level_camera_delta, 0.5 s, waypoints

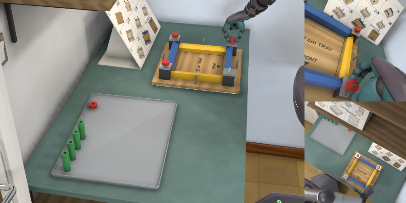R 349 863 1725, 0 100 -1, -89 0 45, 23, tips 14 27 124, 23 65 125, 5 65 124, -10 40 58, -22 40 53. Base. Camera 1755, 0 57 82, 100 0 0

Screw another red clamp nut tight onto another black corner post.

R500501497500604499485t504518495i499490497m500494498r500502497l500501498
